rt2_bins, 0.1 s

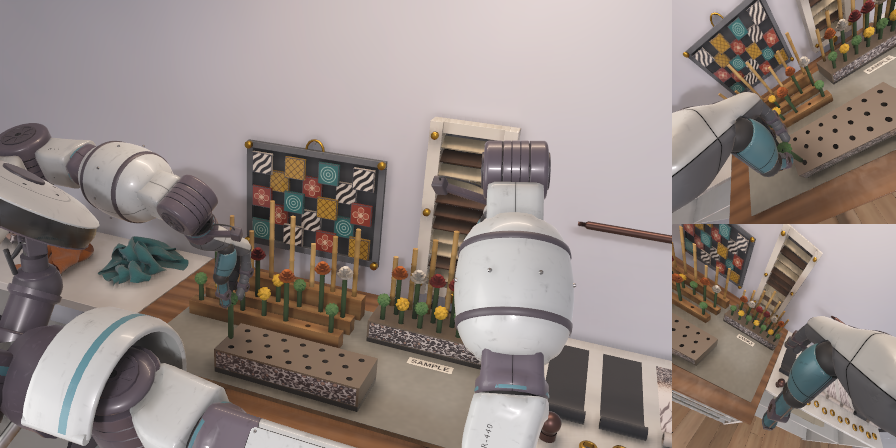R 488 -627 370, 0 0 -100, 100 0 0, 119, tips 21 -14 152, 30 130 154, 6 130 155. L 556 -117 191, -4 -2 -100, -100 1 4, 17, tips 21 -40 153, 31 -79 152, 5 -76 150. Base. Camera -540 -725 860, 87 31 -38, 36 -93 5

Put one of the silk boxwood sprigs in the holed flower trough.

0 128 128 128 128 128 128 0 128 128 128 128 128 128 128 128 128 128 128 125 128 128 128 250 128 128 128 128 128 128 128 128 128 128 128 128
